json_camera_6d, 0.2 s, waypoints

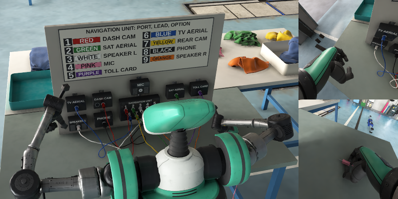R 407 194 1981, -10 56 83, 98 -10 18, 11, tips 18 29 106, 17 66 108, 6 43 74, -10 40 66, -21 39 60. L -380 123 1599, 33 64 69, 88 4 -47, 10, tips 17 -29 106, 18 -65 108, 6 -44 74, -10 -40 66, -21 -39 59. Base. Camera 1272, 3 -82 -57
{"right": {"position": [0.407, 0.194, 1.981], "rotation": [-0.185, -0.825, 0.534, 0.978, -0.100, 0.184], "gripper": 0.011, "thumb": [0.018, 0.029, 0.106], "index": [0.017, 0.066, 0.108], "middle": [0.006, 0.043, 0.074], "ring": [-0.010, 0.040, 0.066], "little": [-0.021, 0.039, 0.060]}, "left": {"position": [-0.380, 0.123, 1.599], "rotation": [0.330, -0.763, 0.556, 0.884, 0.042, -0.466], "gripper": 0.010, "thumb": [0.017, -0.029, 0.106], "index": [0.018, -0.065, 0.108], "middle": [0.006, -0.044, 0.074], "ring": [-0.010, -0.040, 0.066], "little": [-0.021, -0.039, 0.059]}, "base": [0.000, 0.000, 0.000]}

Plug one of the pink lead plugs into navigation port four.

{"right": {"position": [0.407, 0.197, 1.983], "rotation": [-0.185, -0.824, 0.536, 0.978, -0.100, 0.184], "gripper": 0.004, "thumb": [0.018, 0.033, 0.106], "index": [0.018, 0.061, 0.108], "middle": [0.006, 0.043, 0.074], "ring": [-0.010, 0.040, 0.066], "little": [-0.021, 0.039, 0.060]}, "left": {"position": [-0.380, 0.123, 1.599], "rotation": [0.330, -0.763, 0.556, 0.884, 0.042, -0.467], "gripper": 0.010, "thumb": [0.017, -0.029, 0.106], "index": [0.018, -0.065, 0.108], "middle": [0.006, -0.044, 0.074], "ring": [-0.010, -0.040, 0.066], "little": [-0.021, -0.039, 0.060]}, "base": [0.000, 0.000, 0.000]}
